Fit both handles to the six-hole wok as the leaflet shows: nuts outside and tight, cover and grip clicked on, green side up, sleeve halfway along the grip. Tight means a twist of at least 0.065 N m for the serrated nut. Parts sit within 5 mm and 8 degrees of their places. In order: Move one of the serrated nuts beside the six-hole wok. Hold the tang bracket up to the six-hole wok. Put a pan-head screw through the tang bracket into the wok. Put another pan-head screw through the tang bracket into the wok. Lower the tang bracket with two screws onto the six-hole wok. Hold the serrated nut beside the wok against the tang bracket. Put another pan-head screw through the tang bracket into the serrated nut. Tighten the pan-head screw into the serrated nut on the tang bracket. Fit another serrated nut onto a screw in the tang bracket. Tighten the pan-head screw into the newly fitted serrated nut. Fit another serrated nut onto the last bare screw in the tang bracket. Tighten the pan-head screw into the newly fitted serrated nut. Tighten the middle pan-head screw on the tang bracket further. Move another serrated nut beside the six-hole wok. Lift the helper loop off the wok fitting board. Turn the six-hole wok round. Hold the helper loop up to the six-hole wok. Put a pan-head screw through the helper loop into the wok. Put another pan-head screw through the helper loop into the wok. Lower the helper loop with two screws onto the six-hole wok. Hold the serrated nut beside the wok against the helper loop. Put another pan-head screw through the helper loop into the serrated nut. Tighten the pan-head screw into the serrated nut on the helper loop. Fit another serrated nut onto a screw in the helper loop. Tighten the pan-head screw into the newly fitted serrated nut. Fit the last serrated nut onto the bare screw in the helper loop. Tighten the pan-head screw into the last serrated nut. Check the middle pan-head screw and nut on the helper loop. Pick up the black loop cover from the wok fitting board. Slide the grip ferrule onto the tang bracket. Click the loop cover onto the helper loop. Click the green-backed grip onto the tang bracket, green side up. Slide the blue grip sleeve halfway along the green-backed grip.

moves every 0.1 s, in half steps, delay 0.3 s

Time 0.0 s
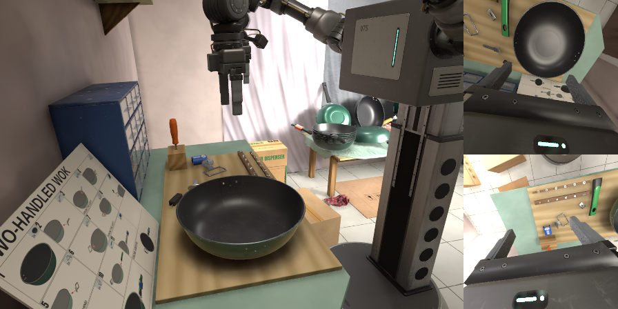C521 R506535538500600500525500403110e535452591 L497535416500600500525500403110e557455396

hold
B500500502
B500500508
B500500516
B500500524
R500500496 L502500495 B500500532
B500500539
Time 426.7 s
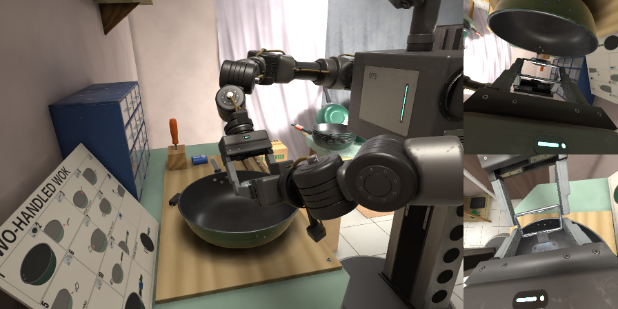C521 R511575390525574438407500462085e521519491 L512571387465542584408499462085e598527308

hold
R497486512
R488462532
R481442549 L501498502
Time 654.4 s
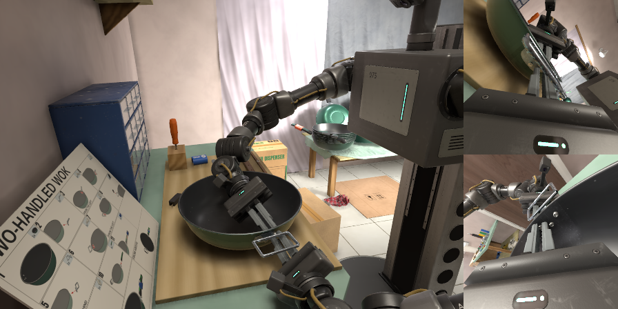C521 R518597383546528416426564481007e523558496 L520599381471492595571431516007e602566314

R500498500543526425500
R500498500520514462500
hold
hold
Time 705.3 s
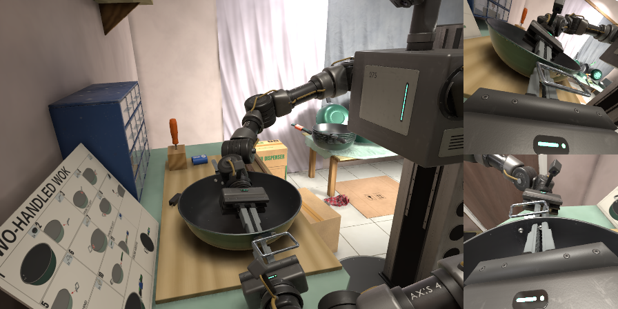C521 R509597379522529407403493475007e521556500 L510600377483499599596477516007e588564320

R501500497526532395500
R501500497528532394500
R501500497526532395500
R501498497526532395500
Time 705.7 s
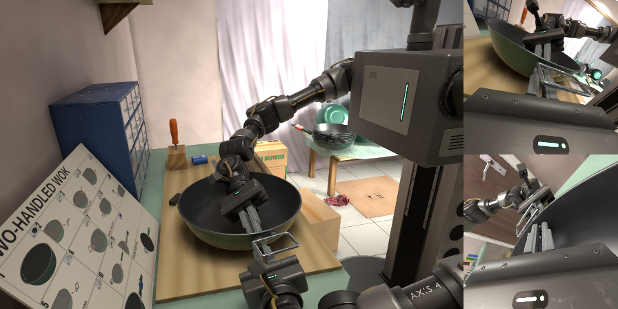C521 R509597379523528407424565501007e523563500 L510600377483499599596477516007e588563320

R502500499525530402500
R502500499516520435500
hold
hold
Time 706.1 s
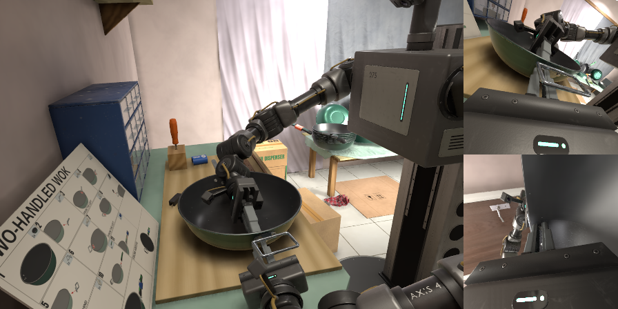C521 R509597379523528407481595524007e526568498 L510600377483499599596477516007e588563320

hold
R501498502500500500500
R500498504
R498498505
hold
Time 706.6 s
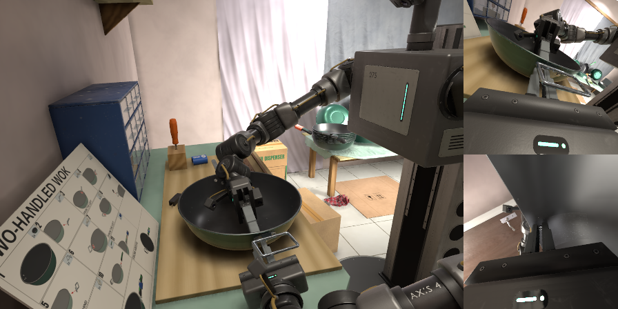C521 R509597379522528407510594531007e527570498 L510600377483499599596477516007e587563320

R499498503
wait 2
R499498503500500500510
R499498503500500500505
hold
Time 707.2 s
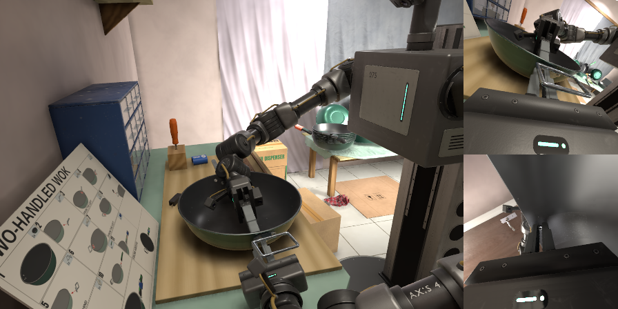C521 R509597379522528407511594531007e527570498 L510599377483499599596477516007e587563320

hold
hold
hold
hold
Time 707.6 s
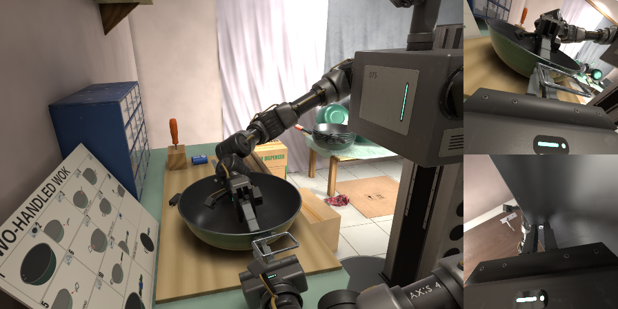C521 R509597380522528407511594531012e527570498 L510600377483499599596477517007e587563320

hold
R499498503495492522500
R499498503485480562500
R500500500475472593500
R502502499473468603500
R502500499474468605500
R500498500473468607500
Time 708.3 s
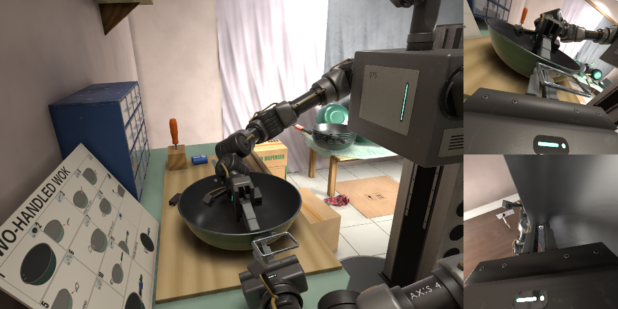C521 R508596380523529407491596527012e526569499 L510600377483499599596477516007e587563320

R501500502472468606500
R499500503473468603500
R499500503472468606500
R500498500474468605500
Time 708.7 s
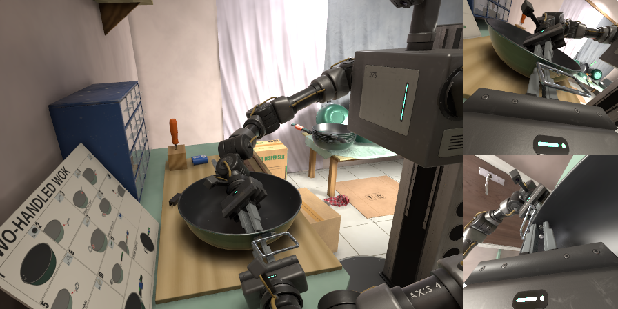C521 R509597380522529407424565502012e523563501 L510600377483499599596477517007e587563320

R500500500472468606500
R502500499474468605500
R500500500472468606500
R500498500472468606500
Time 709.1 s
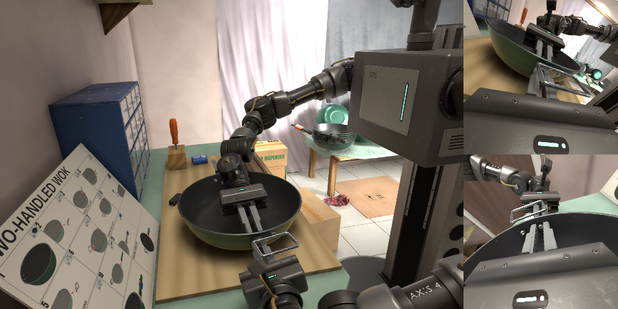C521 R508597380522529407403495475012e521557501 L510600377483499599596477516007e587563320

R500500500472468606500
R500500500474468605500
R501500497479474583500
R502502495489488543500
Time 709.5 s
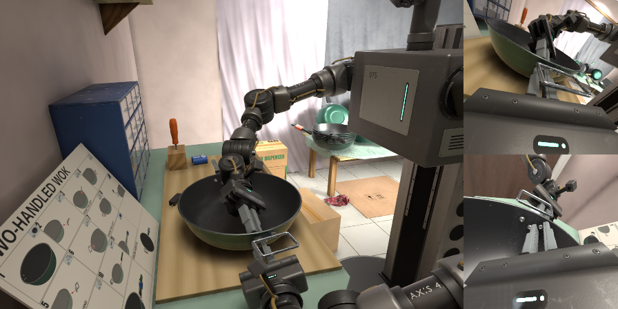C521 R508597380522528407441427464012e520552499 L510600377483499599596477516007e587563320

R503502492497496512500
hold
hold
hold
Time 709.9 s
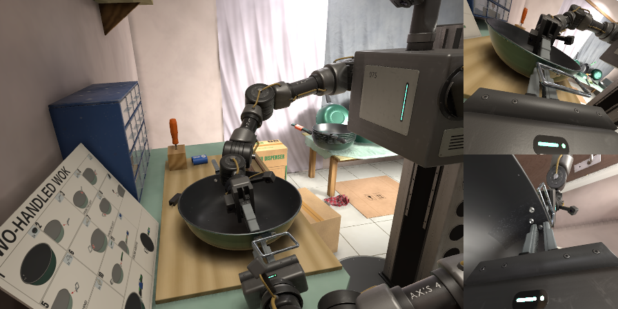C521 R509597379522528407496405470012e520548496 L510600377483499599596477516007e587563320

hold
R500500500500500500488
hold
hold
hold
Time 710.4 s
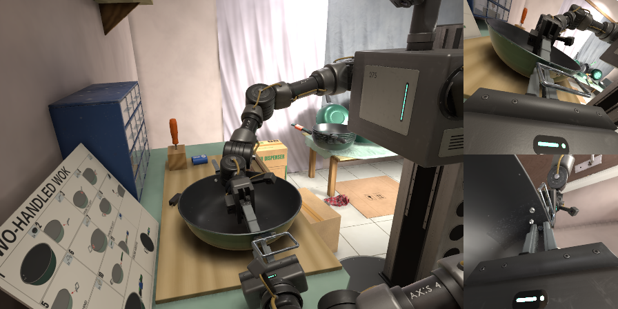C521 R509597379523528407496405470012e520548495 L510600377483499599596477516007e587563320

hold
hold
R500498500505508478500
R500498500515520438500
R500498500523528408500
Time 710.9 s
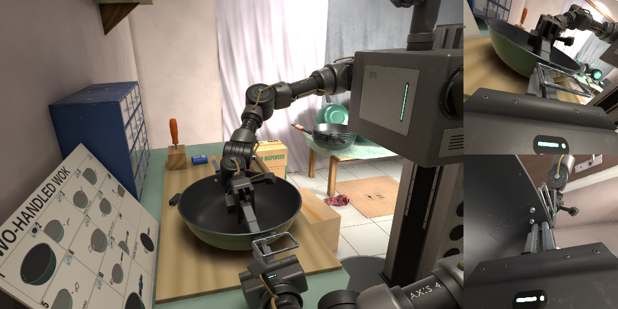C521 R509597379523528407496405470008e520548495 L510600377483499599596477516007e587563320

R500500500526532395500
R500500500526532395500
R500500500526532395500
R500500500526532395500
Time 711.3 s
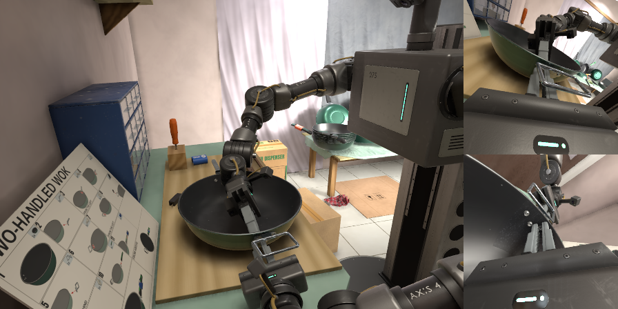C521 R509597379522529407459416464008e520550497 L509599377483499599596477516007e587564320

R500500500526534393500
R500500500527534393500
R500500500527532393500
R500500500526532395500
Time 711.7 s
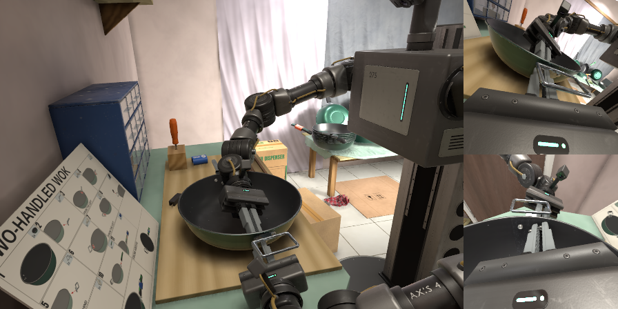C521 R509597379523529407408474470008e521556499 L509599377483499599596477516007e587564320

R500500500526532395500
R500500500526532395500
R500500500527532393500
R502500499527532393500
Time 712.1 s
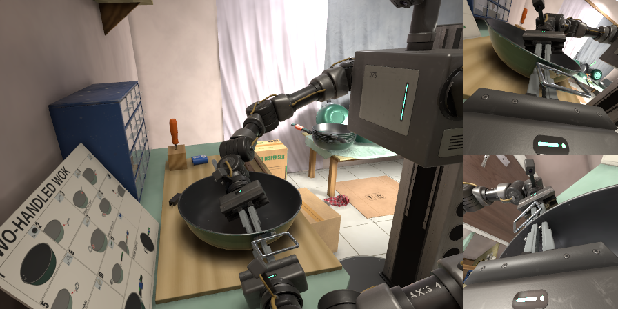C521 R509597379523528407409541490008e523562500 L510599377483499599596477516007e587564320

R502498499527532393500
R500498500521526417500
R500498500509514458500
R500498500501504488500
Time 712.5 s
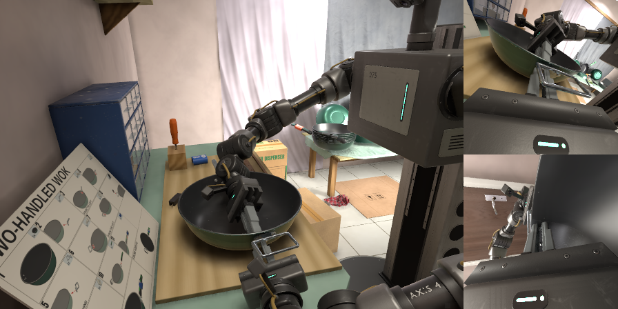C521 R509597379523529407472593522008e526568498 L509599377483499599596477516007e587563320

hold
hold
R500498500500500500500
R500498500500500500510
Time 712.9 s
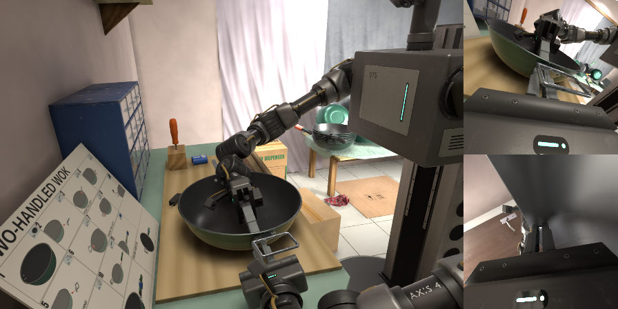C521 R509597379522528407511594531008e527571497 L510599377483499599596477516007e587563320

R500498500500500500505
L501500502
hold
R501500502
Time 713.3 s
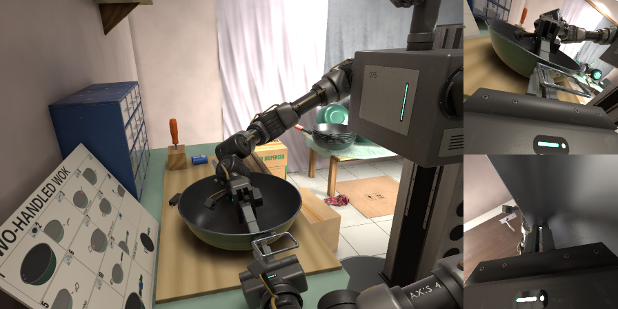C521 R509597379522529407511594531010e527570497 L510600377483499599596477516007e587563320

R500500504
R499498507498498505500
R499498507488488541500
R500498504480476580500
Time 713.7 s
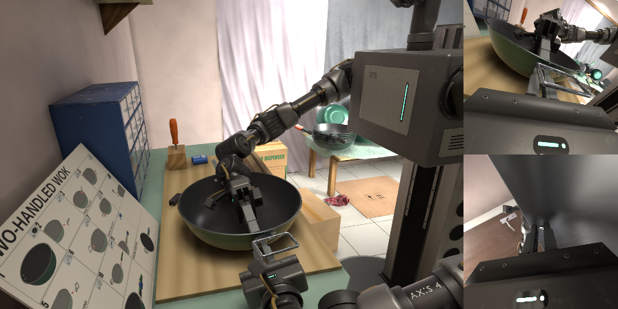C521 R509597379522529407511594531013e527570497 L510600377483499599596477517007e588563320

R499500503475468602500
R500500500472468606500
R500500500472468606500
R500500500474468605500
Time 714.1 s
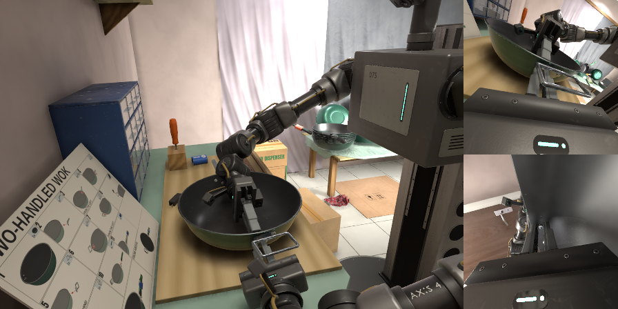C521 R508597380522528407482595525013e526569499 L510600377483499599596477517007e588563320

R498498501474468605500
R498500501473468607500
R501500502472468606500
R503500501474468605500
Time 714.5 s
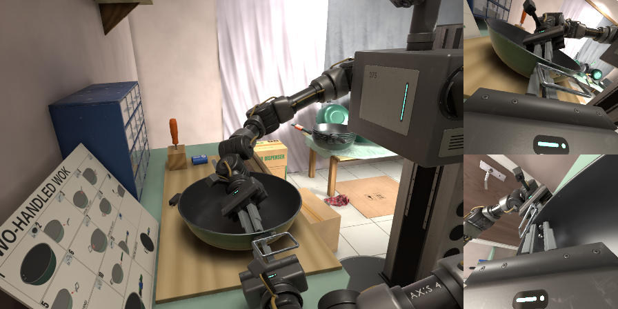C521 R509597380523528407419559498013e523563501 L510600377483499599596477516007e588563320

R500500500474468605500
R500500500472468606500
R500500500474468605500
R500498500474468605500
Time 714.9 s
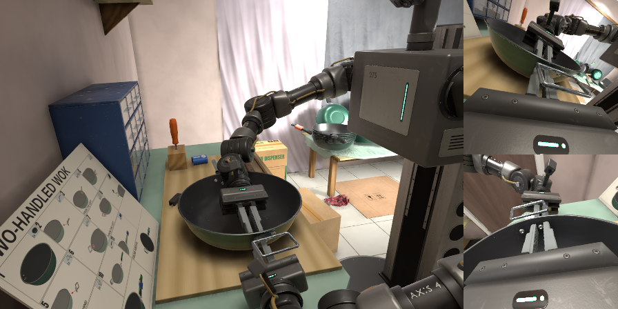C521 R508597380522528407405485473013e521557501 L510600377483499599596477516007e588563320

R500498500474468605500
R500500500475470598500e500472480
R501500497484480565500
R503502492
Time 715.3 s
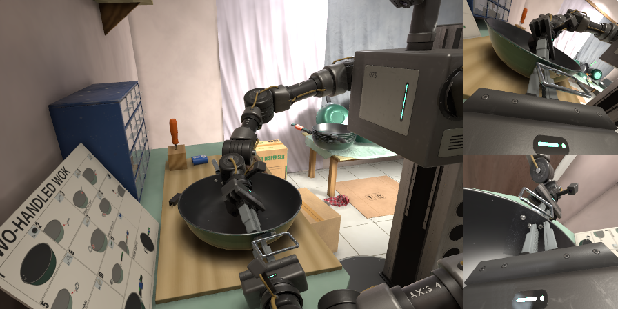C521 R508597380522529407449422464013e520551499 L510600377483499599596477516007e588563320

hold
R501502497499500498500
hold
R500502500500500500487
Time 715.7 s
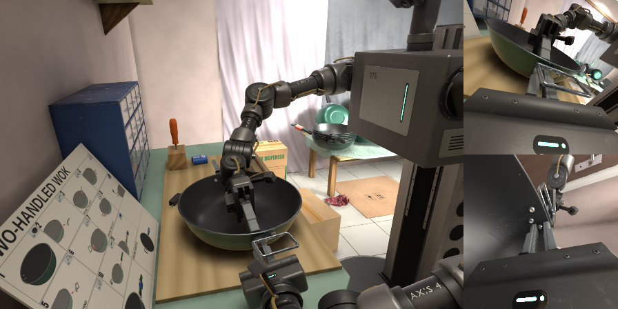C521 R509597379522529407497405470013e520547495 L510600377483499599596477516007e588564320

hold
hold
hold
hold
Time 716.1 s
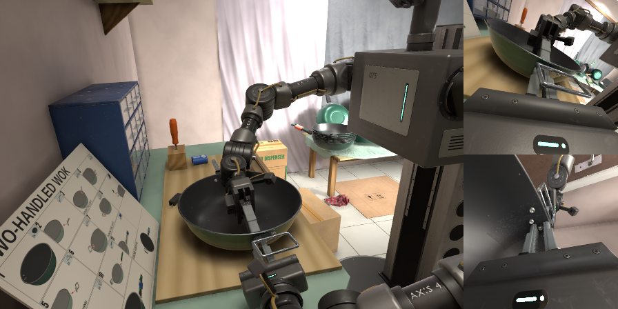C521 R509597379522528407496405470013e520548495 L510599377483499599596477516007e588564320

hold
R500498500505508478500
R500498500515520438500
R500498500523528408500
R500498500526530395500
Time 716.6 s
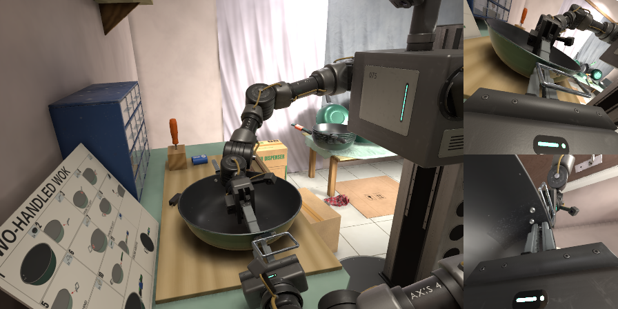C521 R509597379522528407496405470008e520547495 L510599377483499599596477516007e588564320

R500498500526532395500
R500498500526534395500
R500498500526534393500
R500498500524532394500
